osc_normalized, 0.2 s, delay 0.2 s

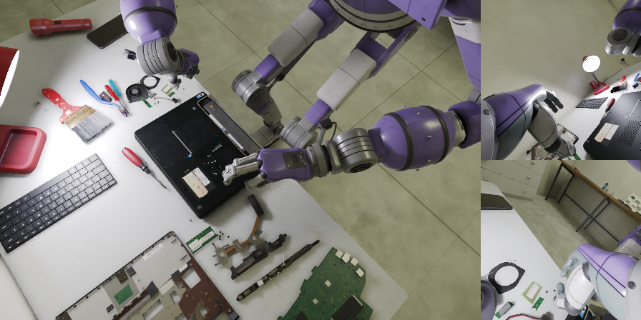R 322 -206 30, 0 0 -100, -91 -41 0, 5, tips 18 33 107, 18 62 108, 6 43 74, -10 40 66. L 427 163 150, 53 -30 -79, -69 39 -61, 71, tips 15 -4 125, 24 -89 126, 7 -90 125, -10 -40 66. Base. Camera 655 340 788, -35 -30 -89, -76 65 8

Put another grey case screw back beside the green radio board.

[0.000, 0.005, -0.018, -0.003, -0.010, 0.413, 0.89, 0.000, 0.000, 0.000, 0.000, 0.000, 0.000, 0.000, 0.000, 0.000, 0.000, 0.000, 0.000, 0.000, 0.000, 0.000, 0.000, 0.000, 0.000, -0.47, 0.000, 0.000, 0.000, 0.000, 0.000, 0.000, 0.000, 0.000, 0.000, 0.000, 0.000, 0.000, 0.000, 0.000, 0.000]
